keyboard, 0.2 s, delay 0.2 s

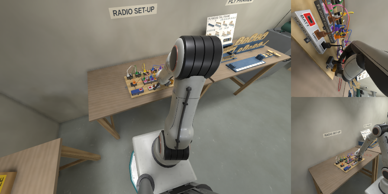R 220 662 673, 63 74 22, -34 1 94, 0, tips 24 53 155, 26 81 157, 9 62 105, -14 57 94, -30 56 85. Base. Camera 715, 0 81 58, 100 0 0

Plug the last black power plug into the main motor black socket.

> a1 f1 thumb 1 1 -2 index 1 -1 -2
